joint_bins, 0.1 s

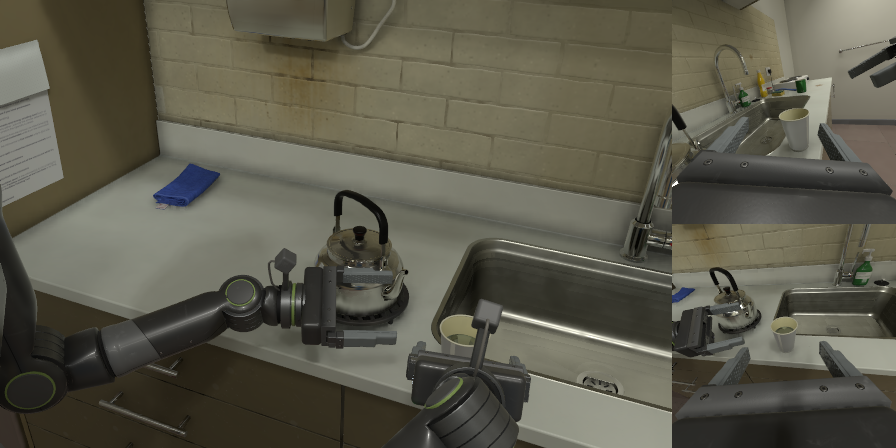R joints 26 1 94 49 -70 136, 627 -43 159, 52 75 -41, 82 -57 -1, 100. L joints 4 -2 97 62 -24 102, 610 137 119, 93 -38 0, -37 -89 -27, 100. Torso joints 832. Camera 255 -524 661, 34 81 -48, 93 -37 2

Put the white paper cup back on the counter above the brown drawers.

128 128 128 128 128 128 232 133 126 126 106 119 154 232 128
